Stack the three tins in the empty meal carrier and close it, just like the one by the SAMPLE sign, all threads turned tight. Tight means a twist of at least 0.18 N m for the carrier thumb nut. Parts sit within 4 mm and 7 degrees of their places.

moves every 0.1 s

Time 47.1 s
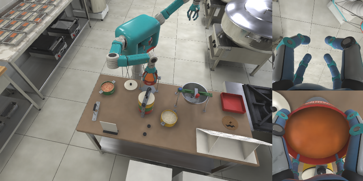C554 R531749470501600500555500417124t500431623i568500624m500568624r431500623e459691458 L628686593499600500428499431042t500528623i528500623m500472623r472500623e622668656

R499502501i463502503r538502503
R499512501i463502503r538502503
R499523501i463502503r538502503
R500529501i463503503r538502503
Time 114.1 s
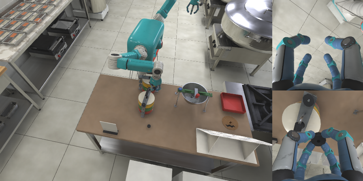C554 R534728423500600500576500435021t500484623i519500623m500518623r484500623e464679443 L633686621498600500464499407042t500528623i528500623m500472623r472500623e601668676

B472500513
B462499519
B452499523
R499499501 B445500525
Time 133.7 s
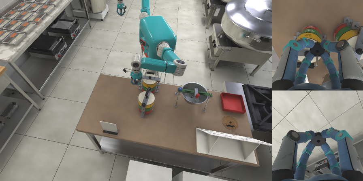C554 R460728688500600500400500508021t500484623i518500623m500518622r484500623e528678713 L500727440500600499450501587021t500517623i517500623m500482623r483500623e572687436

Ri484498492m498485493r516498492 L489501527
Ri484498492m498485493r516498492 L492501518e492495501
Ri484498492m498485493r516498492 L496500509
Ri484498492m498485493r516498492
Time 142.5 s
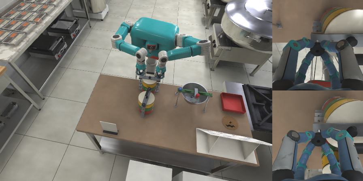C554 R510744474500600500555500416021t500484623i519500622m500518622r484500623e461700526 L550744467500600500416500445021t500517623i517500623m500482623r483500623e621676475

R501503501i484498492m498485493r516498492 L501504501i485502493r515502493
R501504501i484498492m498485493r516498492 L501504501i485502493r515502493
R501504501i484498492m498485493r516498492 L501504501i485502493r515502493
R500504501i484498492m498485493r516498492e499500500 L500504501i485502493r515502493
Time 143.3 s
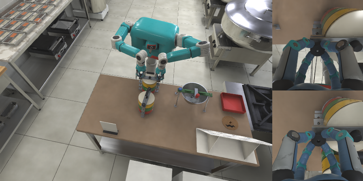C554 R510748474500600500555500416021t500484623i519500622m500518622r484500623e460702526 L550748467500600500416500445021t500517623i517500623m500483623r483500623e620678474

R501503501i484498492m498485493r516498492 Li485502493r515502493
Ri484498492m498485493r516498492 Li485502493r515502493
R500499501i484498493m498485493r516498492 Li485502493r515502493
Ri484498493m498485493r516498492 Lt500489495i485502493r515502493
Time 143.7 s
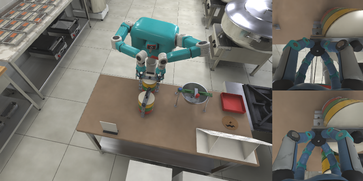C554 R510749474500600500555500416021t500484622i519500622m500518622r484500623e460703526 L550748467500600500416500445021t500517623i517500623m500483623r483500623e620678474

Ri484498493m498485493r516498492 Li485502493r515502493
R500499501500508500500t500510495i485498493m498486493r515498493 L501499501500508500500t500490495i486502493m500516491r514502493
R500499501500529500500t500509495i486498493m498487494r514498493 L501499501500528499500t500490496i487502494m500516492r513502494
R500499501500538500500t500506497i491499496m499492496r509499496 L500499501499538499500t500494498i492502497m500510496r508502497
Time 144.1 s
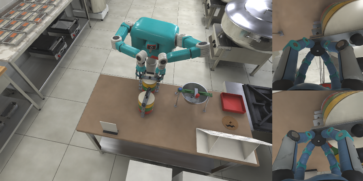C554 R510749474500600500531500405021t500484622i519500623m500518622r484500623e460703526 L550748467500600500405500469021t500517623i517500623m500483622r483500623e620679473

R500499501500526500500t500501500i498500500m500498500r502500500 L500499501499526500500t500499500i499500500m500502500r502500500
R500499501500503500500t500499500i501500500m500501500r499500500 L501499501500503500500t500501500i501500500m500499500r499500500
R500499501500474500500t500498500i502500500m500502500r498500500e500498500 L501500501501474500500t500502500i502500500m500498500r498500500e499494503
R500500501500453500500t500497499i503500499m500503499r496500499 L500500501500453501500t500503499i503500499m500497499r496500499
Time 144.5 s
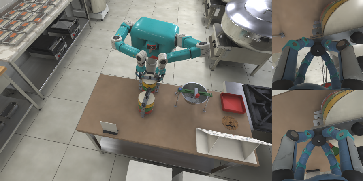C554 R510749474500600500542500409025t500482623i521500623m500520623r483500623e460703526 L550749467500600500409500458025t500520624i519500623m500481623r481500623e620679473

R500499501500445500500t500495500i504500500m500505500r493500500 L500498501500446501500t500504500i504500500m500495500r495500500
R501498501500452500500t500501500i499500500m500499500r502500499 L501498501500452501500t500499500i499500500m500501500r501500500
R501498501500472500500t500505499i493500498m500492498r509500497 L500498501500471500500t500494498i493500498m500507498r507500498
R501499501500497500500t500510497i487500496m500487496r515500495 L500499501500497500500t500498500i499500500m500501500r501500500e498497501
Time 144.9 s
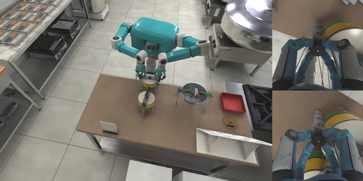C554 R510749474500600500583500445024t500483622i520500622m500520622r483500622e460704526 L550749467500600500445500416024t500519623i519500622m500481622r481500622e620676474

R501499501500526500500t500509496i487500494m500487494r514500494 L500499501500527500500t500498500i496500500m500504500r504500500e500501499
R500499501500547500500t500505498i491500497m500490496r511500496 L500498501500547500500t500498499i498500499m500502499r502500499
R500499501500554500500t500503499i493500498m500492497r509500497e499496501 L501499501499554499500t500494498i492500497m500508497r508500497
R500498501500548500500t500502499i496500498m500495498r505500498 L500499501499548499500t500496499i495500498m500505498r505500498
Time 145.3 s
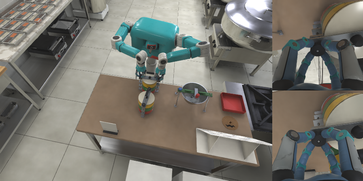C554 R510749474500600500532500405022t500484622i519500622m500519622r484500623e460703526 L550749467500600500405500468023t500518623i518500623m500482622r482500622e620678474

R500499501500530500500t500501500i499500500m500499500r501500500 L500498501500530500500t500499500i499500500m500501500r501500500
R500499500500504500500t500499500i501500500m500501500r499500500 L500498500500504500500t500502500i502500500m500498500r498500500
R500499500500473500500t500498500i502500500m500503500r497500500 L500499501500473500500t500504500i504500500m500496500r496500500
R500499501500453500500t500497499i503500499m500504499r496500499 L500499501500452501500t500505500i505500500m500495500r495500500e498491504
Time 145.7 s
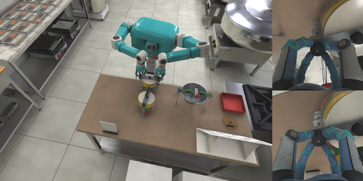C554 R510749474500600500543500410026t500482622i521500623m500521622r482500623e460703526 L550749467500600500410500457028t500521623i521500623m500479623r479500623e620679473

R500499501500446500500m500503500 L501499501500446501500r496500500
R501498501499452500500t500498501i501500501m500497501r503500501 L501498501500453500500t500495500i496500501m500504501r504500501
R501498501499471500500t500497501i503500501m500494501r503500501 L500498501500471500500t500494499i495500500m500504500r504500500
R501499501500497500500t500497501m500497501 L500499501500497500500t500494500m500505500r504500500
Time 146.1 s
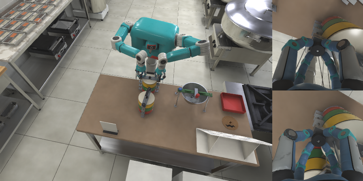C554 R510749474501600500583499445028t500479623i524500623m500520623r482500623e460704526 L550749467500600500445500416025t500519623i520500624m500480623r480500623e619676475

R500499501500526500500m500498500r501500500e500497500 L500499501500527500500i497500500r503500500
R500499501500547500500t500503499i495500499m500495498r505500498 L501499501500547500500t500497499i494500498m500506498r505500498
R500499501500555500500t500508497i489500496m500490495r510500495 L501499501500554500500t500493496i489500495m500511495r510500495
R500499501500547500500 L501499501500547499500t500495498i493500497m500507497r506500497e501505498
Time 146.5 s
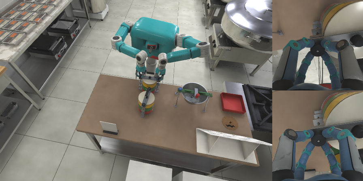C554 R510750474500600500532500405024t500482621i520500622m500519623r484500622e460703526 L550749467500600500405500468022t500518623i518500623m500482623r482500623e621679473

R500498502500529500500t500501500i496500499m500496498r504500498 L500498501499529499500t500499500i500500499m500500501r501500500
R500498502500503500500t500496501i502500501m500503500r496500500 L500498501499503500500t500502501i503500501m500497501r498500501
R501498501500474500500t500494502i504500502m500505501r492500501e501496500 L501498501500474501500t500503500i504500500m500496500r496500500
R501498501500453500500i504500501m500505500r492500500 L501499501501453501500t500504500i505500500m500495499r495500500
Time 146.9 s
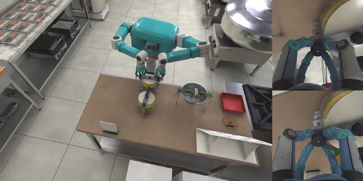C554 R510749474500600500542500409031t500478623i523500623m500522623r480500623e460703526 L550749467500600500409500458027t500520624i521500623m500479624r479500623e620679473

R500498501500445500500r494500501 L500499501500445501500t500506500i505500500m500495500r495500500
R500499501500452500500t500504500i495500500m500496500r504500500 L500498501500452500500t500495500i495500500m500505500r505500500e496491503
R500499501500471500500t500505500i495500500m500496500r504500500 L500498501500471500500i495500500m500505500r505500500
R501498501500497500500t500505500i495500500r505500500 L500499501500497500500i494500500m500506500
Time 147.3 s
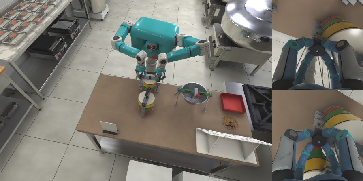C554 R510749474500600500583500445028t500480623i520500623m500522623r480500623e460703526 L550749467500600500445500416024t500518624i519500623m500480624r481500623e620676475

R501499501500526500500t500505500i495500500m500501500r505500500 L501499501500527500500t500498499i498500499m500502499r501500499
R501498501500547500500i495500500m500501500r505500500 L501499501500547500500t500495497i494500497m500507497r506500497
R500498501500555500500t500503499i495500498m500494498r504500498 L501499501500555499500t500491496i489500495m500512495r511500495
R500499501500548500500t500501499i496500498m500495499e500496501 L501499501499548499500t500494497i493500497m500507497r507500497e501505498
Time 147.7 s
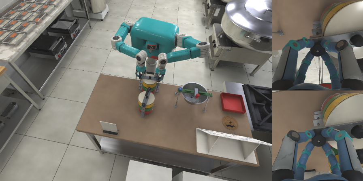C554 R510749474500600500532500405025t500483623i519500624m500521623r482500623e460703526 L550749467500600500405500468022t500517623i518500623m500482623r482500622e620679473

R500499501499529500500t500500499i499500499m500499500r500500499 L501499501499529500500t500499500i499500500m500500501r500500501
R500498500499504500500t500498500i501500500m500502500r498500500 L501498501500503500500t500502501i503500501m500497501r497500501
R500499500500474500500t500497500i503500500m500504500r496500501 L501498501501474500500t500503500i504500500m500496500r496500500
R500499500500453501500t500496500i504500500m500505500r495500501 L500499501500453501500t500504500i505500500m500495500r495500500
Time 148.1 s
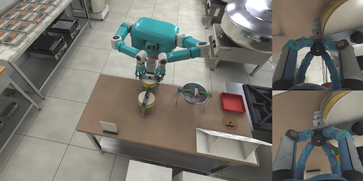C554 R510749474500600500542500409029t500480623i522500624m500523623r480500623e460703526 L550749467500600500409500458027t500520624i521500623m500479624r479500623e620679473

R501499501500445501500t500496500i504500499r495500500 L500499501500445501500t500507500i505500500m500494500r494500500e497490504
R501498502500452500500t500505500i493500499m500495500r506500500 L500498501500452501500t500495499i495500500m500506500r504500500
R501498502500471500500t500505500i494500500m500495500r506500500 L500498501500471500500i495500500m500506499r505500500
R500499501500496500500t500505500m500495500 L501499501500497500500t500493499m500507499r505500500
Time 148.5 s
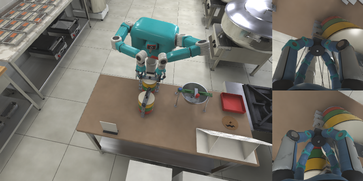C554 R510749474500600500584500445026t500482623i519500624m500522624r481500624e460704526 L550749467500600500445500416024t500518624i519500623m500481624r480500623e620676475

R501499500500526500500t500503500i498500500m500497500r502500500 L501499501500527500500t500499500i495500500m500505500r505500500
R501499501500548500500t500504498i494500497m500494498r506500497e501496500 L501499501500547499500t500497498i496500498m500505498r503500498
R501499501500555500500t500507496i488500494m500489495r511500494 L500499501500554499500t500493497i491500496m500509496r508500497
R500499500500547500500t500507496i488500494m500489495r512500494 L500499501500547500500t500491496i490500495m500511495r509500496
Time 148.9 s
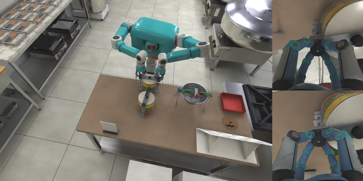C554 R510749475500600500532500405023t500484623i519500623m500521623r483500623e460703526 L550749467500600500405500468022t500518623i518500623m500482623r482500623e620679473

R500499500500526500500r510500496 L500498501500526500500t500492497m500509496r508500497
Rt500507497i487500494m500489495r511500495 L501498501499508500500t500493497
Rt500508497i486500494m500488495r512500495
R500498500t500508496i485500493m500487494r513500494
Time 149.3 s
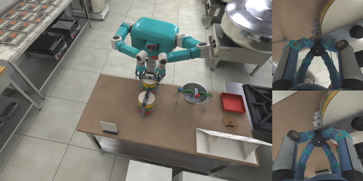C554 R510749475500600501518500402023t500484623i519500623m500520623r483500623e460703526 L550749467500600500402500482022t500518623i518500623m500482623r482500623e621680473

R500498500499501500500t500505498i491500496m500492497r508500497 L500499501500501500500t500496498i494500497m500506497r504500498
R500498500499503500500t500501500i498500500m500499500r501500500 L500499501500503500500t500499500i499500500m500501500r501500500e499497501
R500498500500495500500t500499500i501500500m500501500r499500500 L501498501500495500500t500501500i501500500m500499500r499500500
R500499500500472500500t500497500i503500500m500502500r497500500 L501498501500472500500t500503500i503500500m500497500r497500500
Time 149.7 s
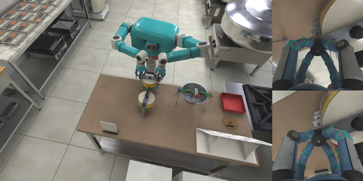C554 R510749474500600500525500403026t500483623i520500624m500522623r482500623e460703526 L550749467500600500403500475024t500519624i519500624m500481624r481500623e621679473

R500499500500453500500t500496499i503500499m500503499r496500499 L500499500501453501500t500504500i504500500m500496500r496500500
R500499501500446500500t500495500i504500500m500504500r495500500 L500499500500446501500t500505500i505500500m500494500r495500500e497490504
R501498501500452500500t500504500i495500500m500495500r504500500 L500499501500452500500t500495500i495500500m500505500r504500500
R501498501500471501500t500504500i495500500m500496500r504500500 L500498502500471500500i494500500m500506500r505500500
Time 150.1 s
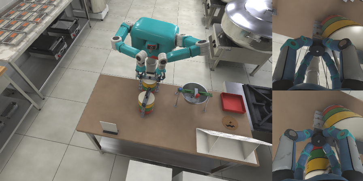C554 R510749474500600500582500443028t500481623i521500624m500522623r480500623e460704526 L550749467500600500443500418027t500520624i521500624m500479624r479500623e619676475

R500499501500497501500t500505500i494500500m500495500r505500500 L501499501500497500500r505500500
R500499501500526500500t500501500i497500499m500498499r502500499e500496500 L501499501500527500500t500498499i497500499m500503499r501500500
R500499501500547500500t500504498i493500497m500493497r507500497 L501499501500547500500t500495497i493500496m500508496r506500497
R500499501499555500500t500506497i490500495m500490495r510500495 L501499501500554499500t500492496i490500495m500511495r509500496
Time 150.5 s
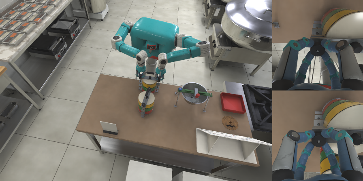C554 R510749474500600500549500413024t500483623i519500624m500521623r482500623e460703526 L550749467500600500413500451022t500518624i518500623m500482623r482500623e620678474

R500499500499548500500t500503499i494500498m500494498r506500498 L500498501499548499500t500495498i494500498m500506498r505500498
R500499500500528500500t500500501i499500500m500500501r500500501 L500498501499529500500t500499500i500500501m500500501r500500501
R500498500500503500500t500498501i502500501m500502501r497500501 L501498501500503501500t500502501i502500501m500498501r498500501e501498501
R500499500500474500500t500497500i503500500m500503500r496500500 L501499500501473500500t500503500i503500500m500497500r496500500e498493502
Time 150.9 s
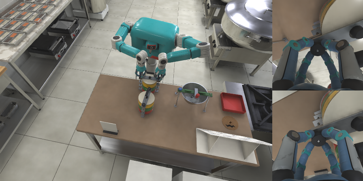C554 R510749474500600500525500403027t500482624i521500624m500522624r481500624e460703526 L550749467500600500403500475025t500520624i520500624m500481624r481500624e621680473

R500499500500453500500t500496500i504500500m500505500r495500500 L500499500500453500500t500504500i504500500m500495500r495500500
R501499501500445500500t500494500i505500500m500505500r495500500 L500499501500445501500t500506500i506500500m500493500r494500500
R501499502500452500500t500505500i493500499m500494500r506500500e498500501 L501499502500452501500t500497499i497500499m500504499r502500500
R500499502500471500500i493500499m500494499r506500499 L500498501500472500500t500492497i490500496m500511496r509500497
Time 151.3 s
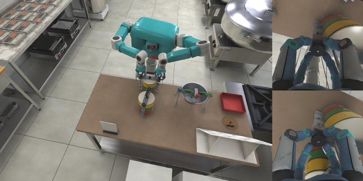C554 R510750474500600500582500443029t500480624i521500624m500523624r479500624e460704526 L550749467500600500443500418029t500522624i522500624m500479624r478500624e620677474

R500498501500497500500 L500498501500497500500t500493499i493500499m500508499r506500500
R501498501500527500500t500502499 L500499501500526500500t500496500i496500500m500502500r505500500
R501498501500547500500t500504498i492500497m500492497r508500497 L500499501500547500500t500498499i497500499m500504498r502500499e501506498
R500499500500555500500t500508496i487500494m500487495r512500495 L500499501500555499500t500495497i492500496m500510495r508500496
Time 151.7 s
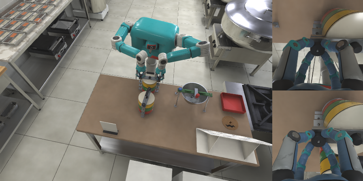C554 R510750475500600500549500413024t500483624i519500624m500521623r482500623e460703526 L550749467500600500413500451023t500518623i518500623m500482623r482500623e620678474

R500498500499548500500t500505498i492500497m500492497r508500497 L501499501499548499500t500497498i494500497m500507497r505500497
R500498500499529500500t500501500i499500500m500499500r500500499e500496500 L500499501499529500500t500499500i499500500m500501500r501500500
R500498500500503500500t500498500i502500500m500503500r497500500 L500499501500503500500t500502501i502500501m500498501r498500501
R500498500500473500500t500497500i503500500m500504500r496500500 L500499501501474500500t500503501i503500501m500496501r497500501
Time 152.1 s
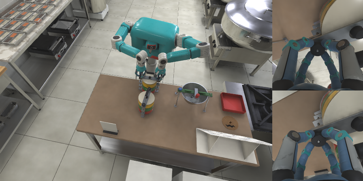C554 R511749474500600500525500403026t500482624i520500624m500522623r481500623e460703526 L550749467500600500403500475025t500519624i519500624m500481624r481500623e621680473

R500499500500453500500t500496500i504500500m500505500r495500500 L500499500500453501500t500504500i504500500m500495500r495500500e498490504
R500499501500446500500t500493500i506500500m500506500r494500500 L500499500500446501500t500505500i506500500m500494500r494500500
R500498501500452500500t500504499i494500499m500494500r505500500 L501498502500452500500t500497499i497500499m500503499r502500499
R501499501500471500500i493500499m500494500r505500500 L501498502500471500500t500493498i491500497m500510497r509500497
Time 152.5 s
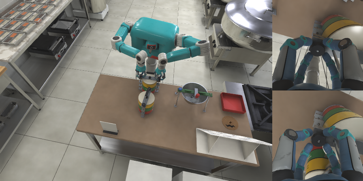C554 R510749474500600500582500443030t500480623i521500624m500524624r478500623e460704526 L550749467500600500443500418029t500521623i522500623m500478623r478500623e620676474

R501499501500497500500i493500499 L500499501500497500500t500494500i494500500m500506500r505500500
R500499501500527500500i499500500m500494500r505500500e500497500 L500499500500527500500i496500500m500504500r504500500
R500499501500547500500t500502499i496500498m500496498r504500498 L500498501500547500500t500499499i498500499m500502499r501500500
R500499501500554500500t500505497i490500496m500491496r509500496 L501499501500554500500t500495497i492500496m500509496r507500497
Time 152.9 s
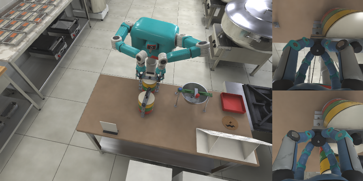C554 R511749474500600500549500413024t500483623i519500624m500521624r482500623e460703526 L550749467500600500413500451023t500519623i519500623m500482623r482500623e620678474

R500499501500548500500t500504498i493500497m500494497r505500497 L500500500499548500500t500496498i494500497m500506497r505500498e501506498
R500498500499529500500t500501500i499500500m500499500r500500501 L500499501499529500500t500499500i499500500m500500501r501500500
R500498500499504500500t500498501i502500501m500502501r498500501 L500498501500503500500t500502501i502500501m500498501r498500501
R499498500500473500500t500497500i503500500m500504500r496500500 L500499501500473500500t500503501i503500501m500496501r497500501
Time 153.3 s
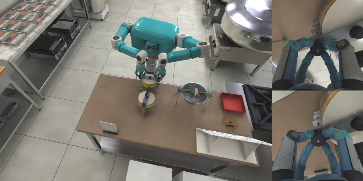C554 R510749474500600500525500403026t500482624i520500624m500521624r481500624e460703526 L550749467500600500403500475025t500519624i519500624m500481624r481500623e621679473

R500499501500452501500t500496500i504500500m500505500r496500500e500499500 L500499501500453500500t500504500i504500500m500496500r495500500
R501499501500446501500t500494500i505500499m500506500r494500500 L500499501500446501500t500505500i506500500m500494500r494500500
R501498501500453500500t500505500i498500499m500494499r506500500 L501498501500453501500t500497499i498500499m500503499r502500499
R501499501501472500500t500506499i498500499m500493499r506500499 L501499501500472500500t500492498i491500497m500510497r509500497
